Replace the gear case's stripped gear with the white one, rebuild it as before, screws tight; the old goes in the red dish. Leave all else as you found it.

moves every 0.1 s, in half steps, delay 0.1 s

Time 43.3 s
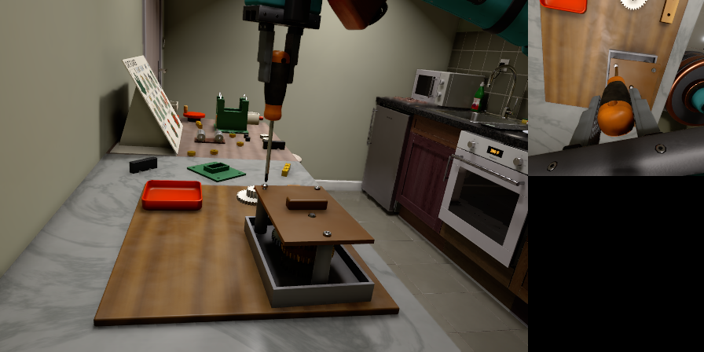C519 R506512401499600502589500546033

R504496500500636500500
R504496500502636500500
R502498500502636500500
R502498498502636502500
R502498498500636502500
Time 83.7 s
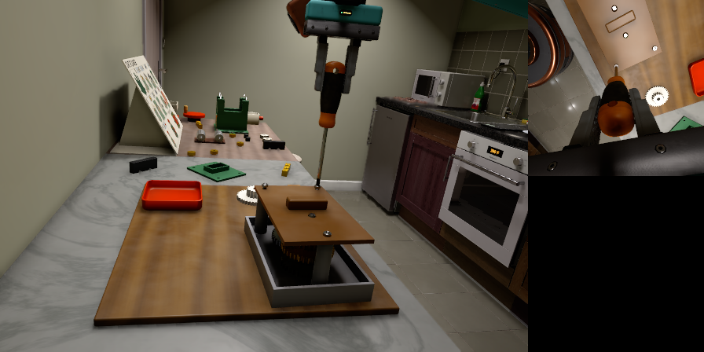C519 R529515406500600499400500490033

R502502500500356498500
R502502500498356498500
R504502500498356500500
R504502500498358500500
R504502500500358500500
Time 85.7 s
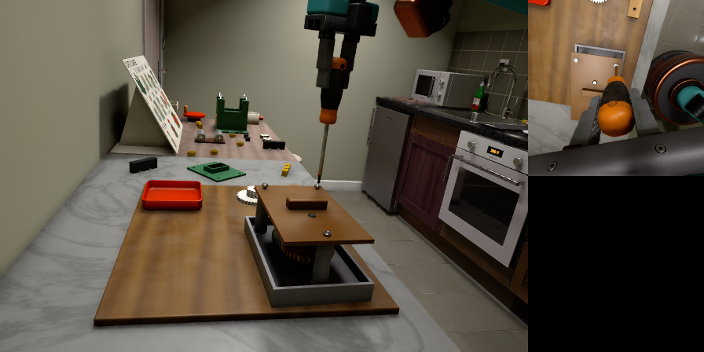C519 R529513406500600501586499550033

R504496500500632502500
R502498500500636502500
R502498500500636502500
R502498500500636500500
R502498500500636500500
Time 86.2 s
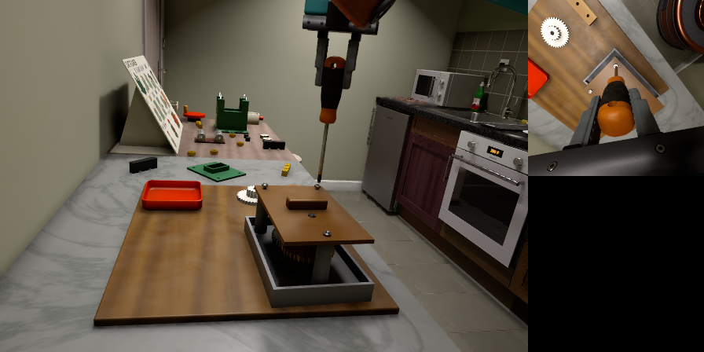C519 R529513406501600501590499457033

R504496500500636502500
R504496498502636502500
R504496498502636502500
R502498498502638500500
R502498498502638500500
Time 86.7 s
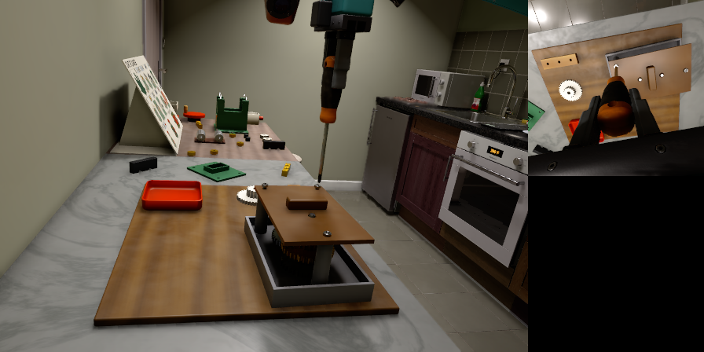C519 R529513406502600500513500401033

R502498498502636500500
R502498498502636502500
R502498500502636502500
R502498500502636502500
R502498500500636500500
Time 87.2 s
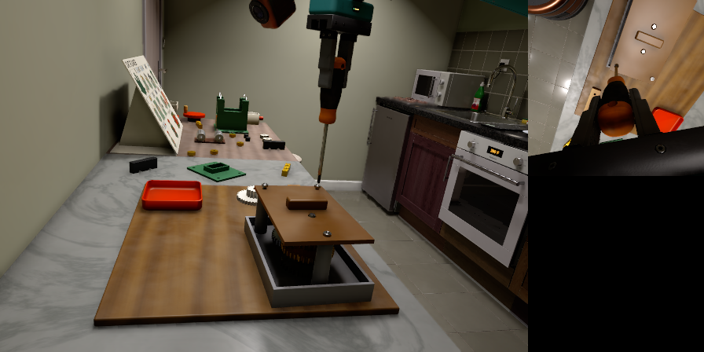C519 R529513406501600499423500436033

R502498498500636500500
R502498498500636500500
R502496498502636500500
R502496498502636498500
R502496500502636498500
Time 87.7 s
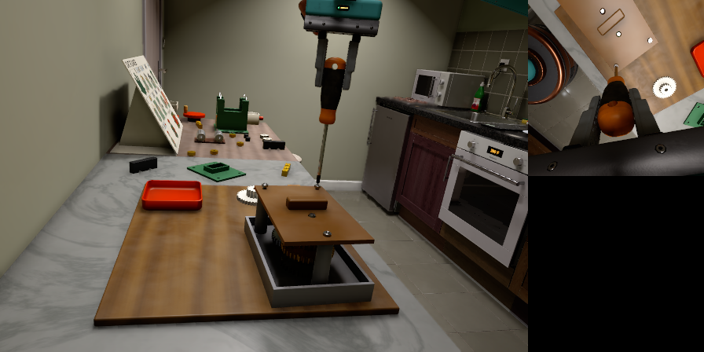C519 R529513406500600499405500531033

R502498500500636500500
R504498500500604500500
R504498498500562500500
hold
hold
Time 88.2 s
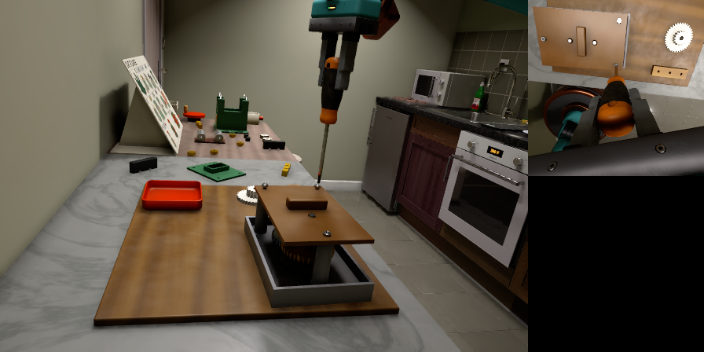C519 R529513406499600500452500588033

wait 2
R502498500
R502500500
R504506500500494500500
R504508500500482500500
R504506500500444500500
R504504500500404500500
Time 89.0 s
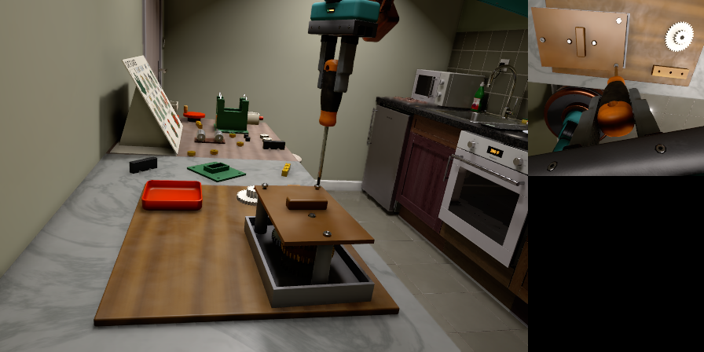C519 R529514406499600499450500587033

R502500500500374498500
R502500498500362498500
R502500498500358500500
R504500498500358500500
R504500500500358500500
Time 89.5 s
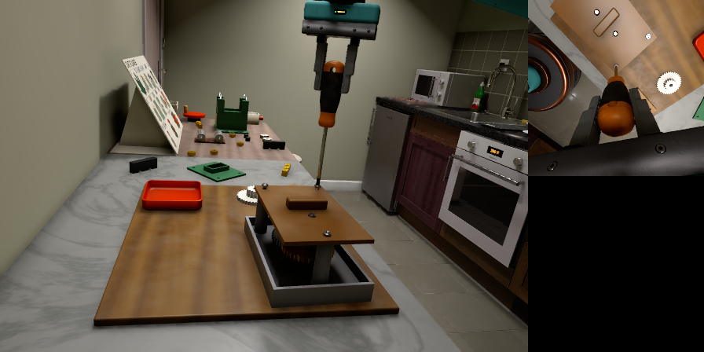C519 R529514406500600499402501521033

R504500500500358500500
R504500500500358498500
R504500500500356498500
R504500500500356498500
R502500500500358498500
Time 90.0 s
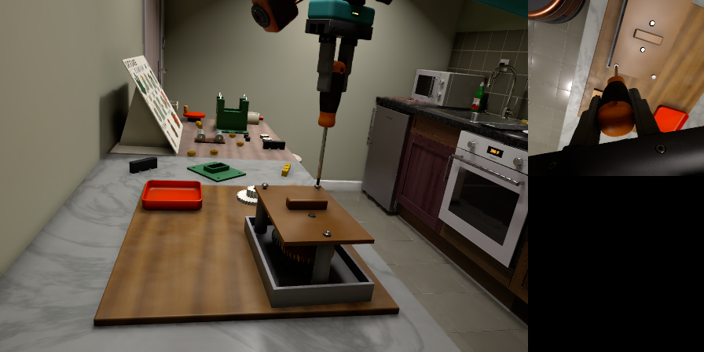C519 R529514406501600500433500426033

R502500500500358498500
R502500500500358498500
R504500500500358498500
R504500502498358498500
R502500502500358498500
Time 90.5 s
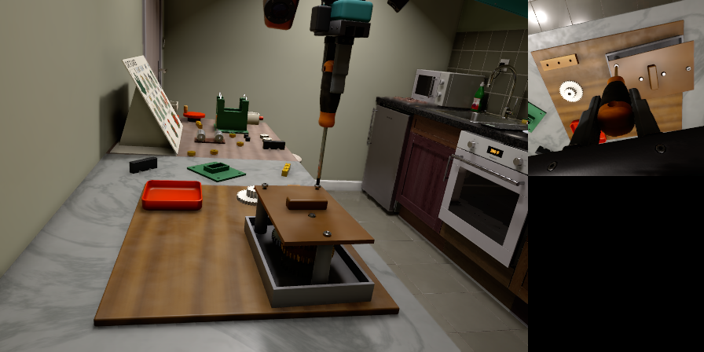C519 R529514406501600501530501405033

R502500502500358498500
R502500500500358498500
R502500500500358498500
R502500500500358498500
R502500500500358498500
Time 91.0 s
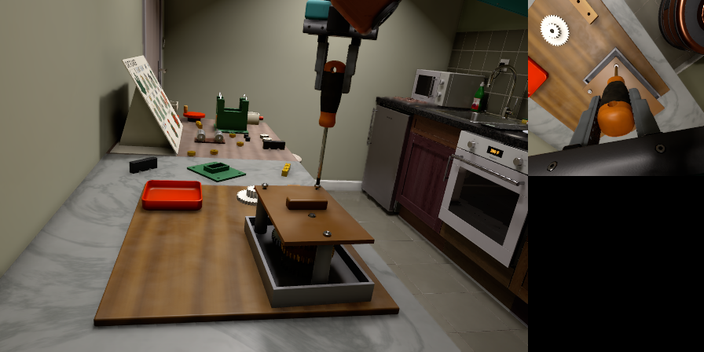C519 R529514406500600501598500478033

R502500500500364498500
R502500498502400498500
hold
hold
R504500500500496500500
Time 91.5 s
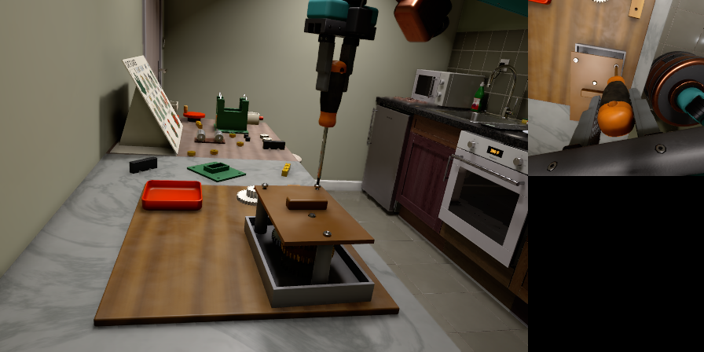C519 R529514406499600501581500558033

hold
hold
hold
R502490500
R502484500500508498500
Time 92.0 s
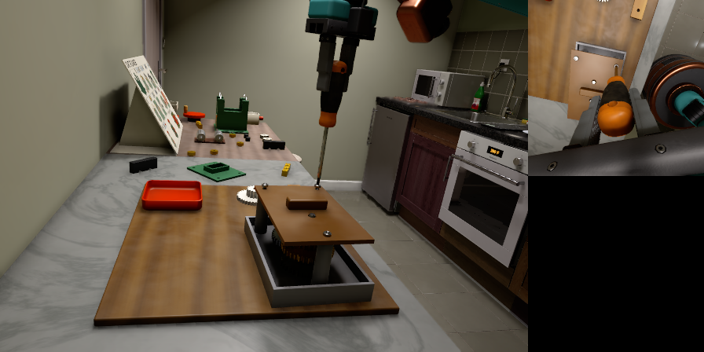C519 R529514406499600501580500560033

R504482500500546498500
R504488498502588500500
R502494498502620500500
R502496498502632502500
R502496500500636502500
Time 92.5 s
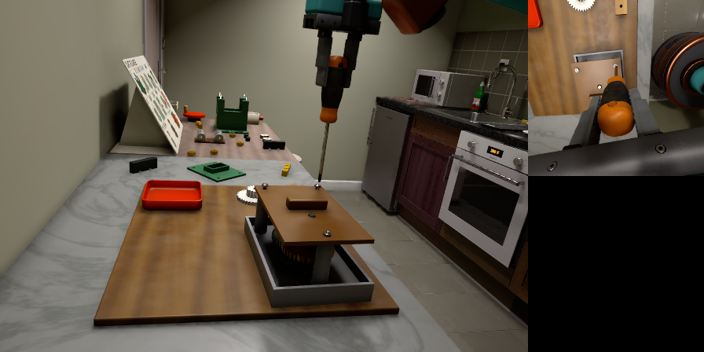C519 R529512406501600502597499524033

R502498500500636502500
R504498500500636502500
R502498500500636500500
R502498498500638500500
R502496498500638502500
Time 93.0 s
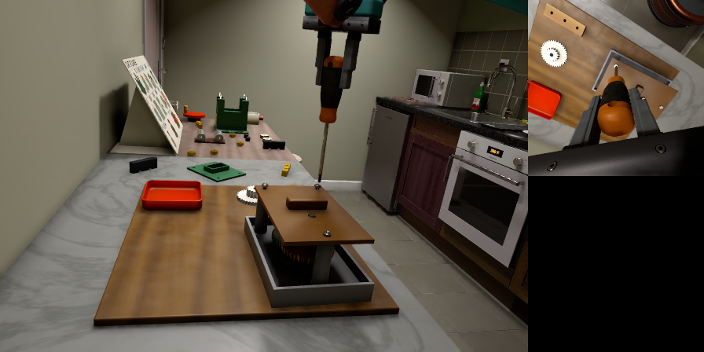C519 R529513406502600501573499431033

R502498498502636502500
R504496498502636502500
R504498498502636500500
R502498500500636500500
R502498500500636500500
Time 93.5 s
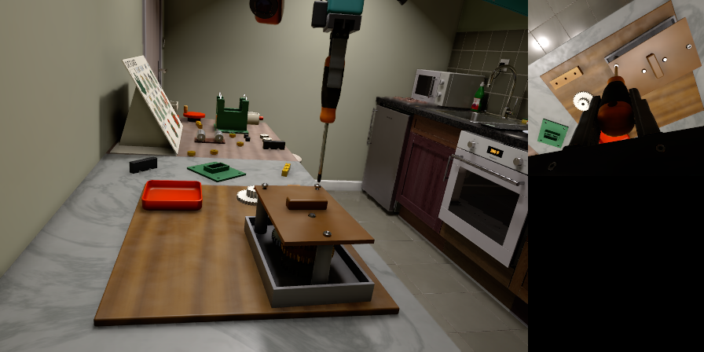C519 R529512406502600500481500402033

R502498500502636500500
R502498498502636500500
R502498498502636500500
R502496498502636500500
R502496500502636500500
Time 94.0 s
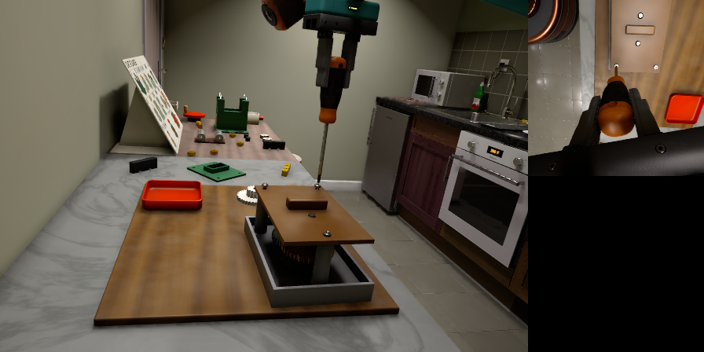C519 R529513406501600499407500464033

R502496500502636500500
R502498498502636500500
R504498498500638500500
R504498498500634500500
R502498500500600500500
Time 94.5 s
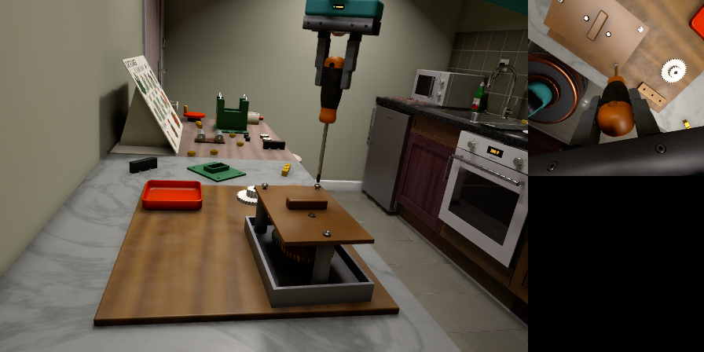C519 R529513406499600499419500559033

R502498500500556500500
hold
hold
R502496498500502500500
hold
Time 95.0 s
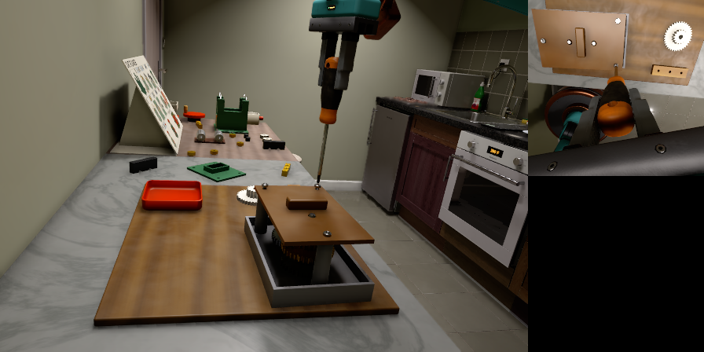C519 R529513406499600500453500588033

R502496498
hold
hold
R504500500
R502502500500498500500
R502508500500492500500
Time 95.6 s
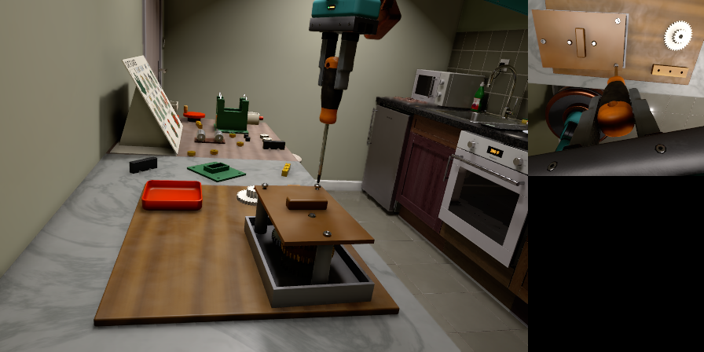C519 R529513406499600500453500588033

R502508498500472500500
R504506498500434500500
R504502500500396500500
R502500500500372498500
R502500500500364498500
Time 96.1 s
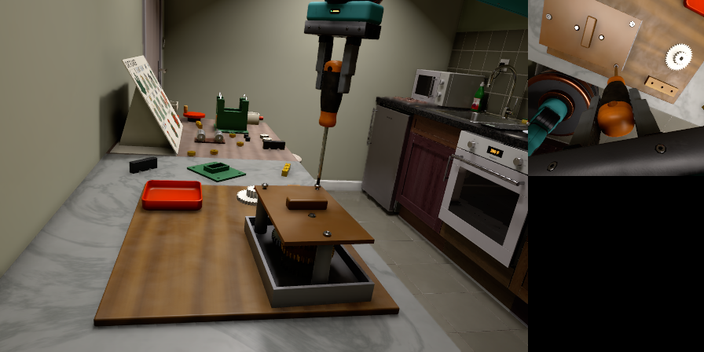C519 R529514406499600499422500562033

R502500500500362498500
R504500500500360500500
R504500500500360500500
R504500500500360500500
R504500500500362500500
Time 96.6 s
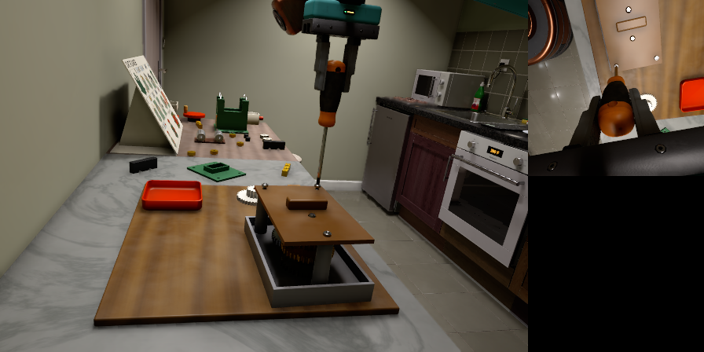C519 R529514406501600499406500466033

R504500500500362500500
R504500500500360498500
R502500500500360498500
R502500500500360498500
R502500500500362498500
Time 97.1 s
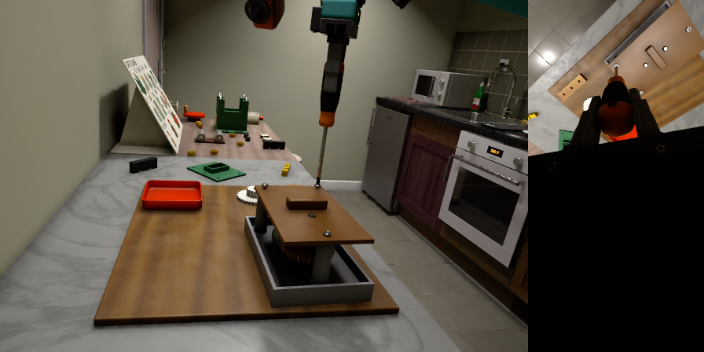C519 R529514406501600500480500402033

R502500500500362498500
R502500500500362498500
R504500500500362498500
R504500500500362498500
R504500500500362498500
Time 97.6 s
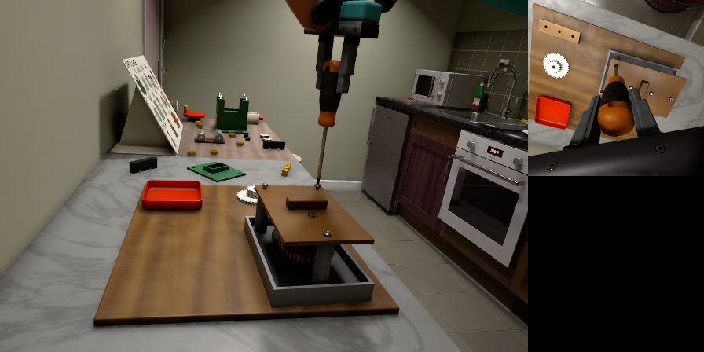C519 R529514406501600501573500431033

R502500500500360498500
R502500500500360498500
R502500500500362498500
R502500500500376498500
R502500500500416498500
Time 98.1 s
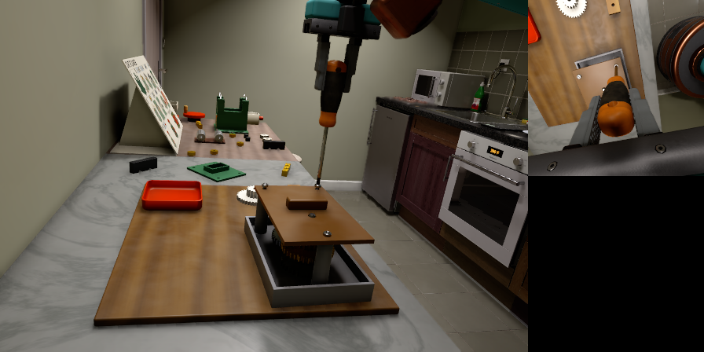C519 R529514406500600501597500526033

hold
hold
R504500500500498500500
hold
hold
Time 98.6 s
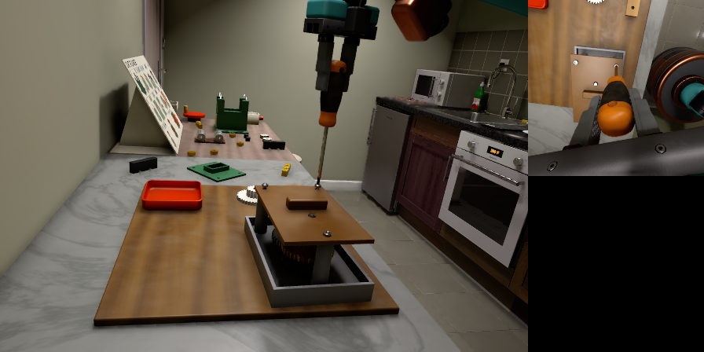C519 R529514406499600501586500552033

R502488498502508498500
R502478496502518498500
R501470488500538500500
R502468478500560500500
R500474466500586500500
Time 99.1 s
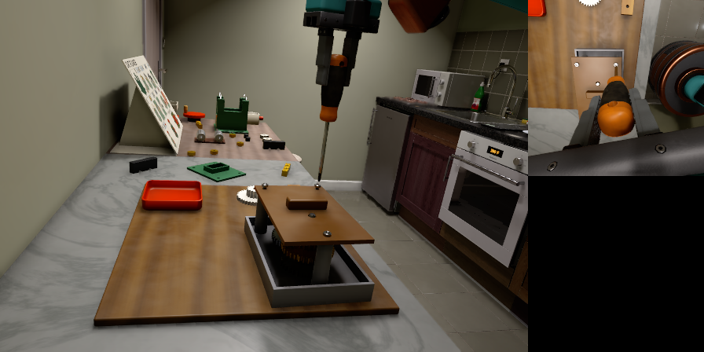C519 R529511405500600501592499540033

R499480456500608500500
R498488450500620502500
R500492446500624502500
R500496446500626502500
R500498446500626500500
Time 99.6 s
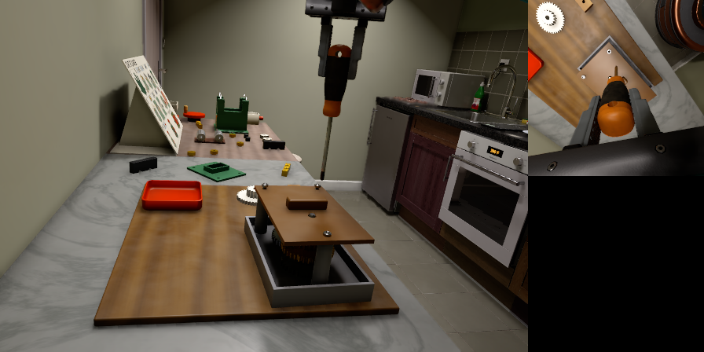C519 R529508396501600501592500461033

R498498446500626500500
R498496446500626500500
R498496446502628502500
R500496446502630502500
R500498444502630502500
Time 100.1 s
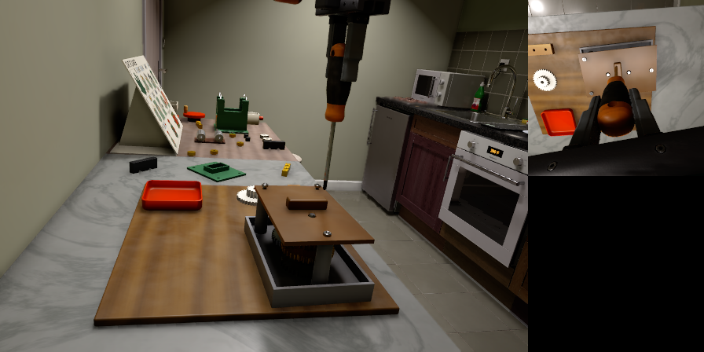C519 R528508385502600500524500403033

R500498444500632502500
R500498446500632502500
R500496446500632500500
R500496446500630500500
R498498446500630500500
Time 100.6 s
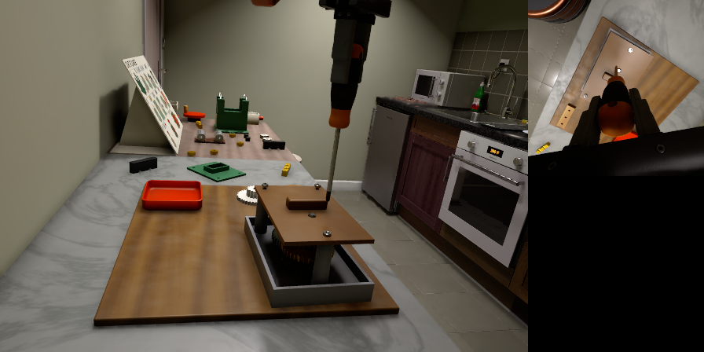C519 R527508373501600499434500425033

R498506450500622500500
R499514456500608500500
R500522466500588500500
R501524474500566498500
R502518484500544500500
